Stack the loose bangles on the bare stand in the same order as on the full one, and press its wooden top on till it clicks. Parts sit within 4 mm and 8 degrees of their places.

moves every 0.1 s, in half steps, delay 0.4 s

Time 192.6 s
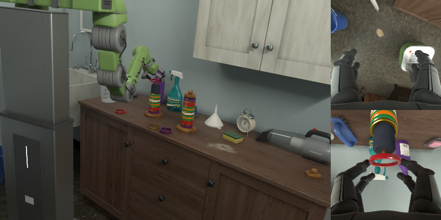C518 R496600710539564566414500551065t519458647i518539647m482535646r482464646e456598603 L318646692500600500592500461126t518574647i518426647m482426647r482574647e346598621

Ri500497500
hold
hold
hold
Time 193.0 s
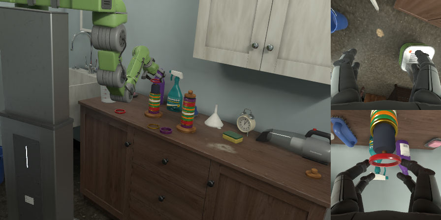C518 R496600709539564566414500551065t519459647i518539646m482535647r482464646e456598603 L318646692500600500592500461126t518574647i518426647m482426647r482574647e346598621

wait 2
R502510498
R503524495
R503536495
R502542498
R500552498
R499558496
R501548496
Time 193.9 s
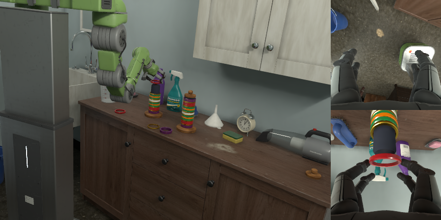C518 R496603709539564566414500551065t519459647i518540647m482536646r482464646e456600601 L318646692500600500592500461126t518574647i518426647m482426647r482574647e346598621

R501534496
R500516498
hold
hold
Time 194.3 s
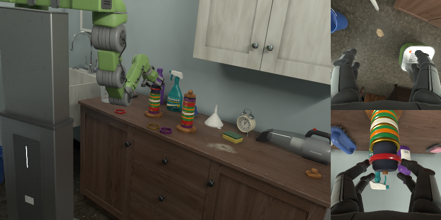C518 R496613709539564566414500551065t519459647i518540647m482536646r482464646e455602599 L318646692500600500592500461126t518574647i518426647m482426647r482574647e346598621

hold
hold
R502498498t500502500i500497500
R502500498t500501500i500499500
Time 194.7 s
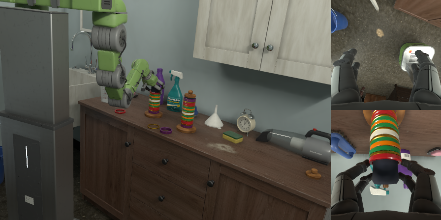C518 R496618709539564566414500551065t519459647i518540647m482536646r482464646e455603597 L318646692500600500592500461126t518574647i518426647m482426647r482574647e346598621

Rt500499500i500501500
Rt500498500i500501500m500502500r500498500
Rt500498500i500502500m500503500r500497500
R499498496t500497500i500503500m500504500r500496500
R496494487t500495500i500506500m500508500r500492500
R488492476t500490500i500511500m500514500r500486500
R476494454502500500500t500486500i500515500m500518500r500482500
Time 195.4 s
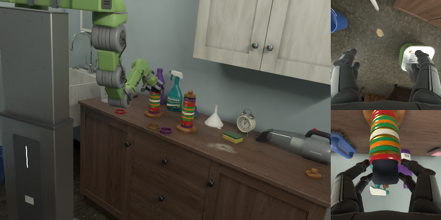C518 R496618709539564566414500551068t519457647i518541647m482537646r482463646e455603597 L318646692500600500592500461126t518574647i518426647m482426647r482574647e346598621

R464500435m500514500r500486500
R457514426504500499500t500495500
R451532431
R438550450502500498500
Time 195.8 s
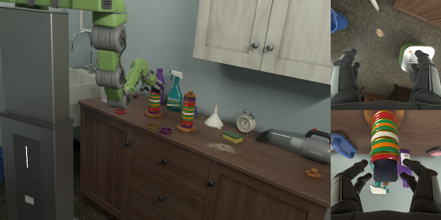C518 R494617706539564566414500551083t519449647i518549647m482547647r482453647e454604595 L318646692500600500592500461126t518574647i518426647m482426647r482574647e346598621

R424556473504500497500
R416560495
R412556507504498497500
R412552522504498497500
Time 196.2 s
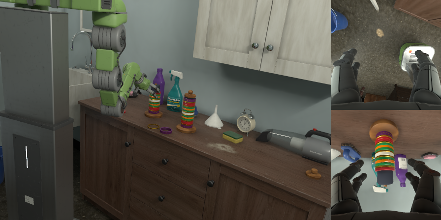C518 R483622692540562567414500551100t519442647i518558647m482557647r482443647e448610578 L318646691500600500592500461126t518574647i518426647m482426647r482574647e346598621

R412550532504500499500
R416546543504500499500
R420542551504498499500
R428536553
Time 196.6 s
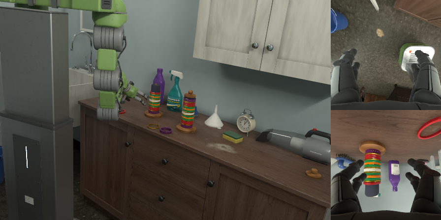C518 R467633692541560569414500551100t519442647i518558647m482558647r482442647e446612574 L318646692500600500592500461126t518574647i518426647m482426647r482574647e346598621

R440528549502498500500
R458518536
R473510521
R489504508
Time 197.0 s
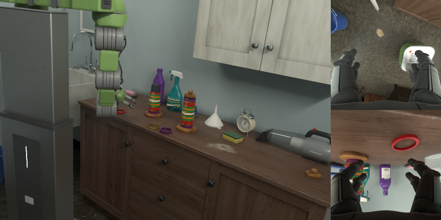C518 R449643702541558570414500551100t519442647i518558647m482558647r482442647e442611581 L318646692500600500592500461126t518574647i518426647m482426647r482574647e346598621

hold
hold
hold
hold
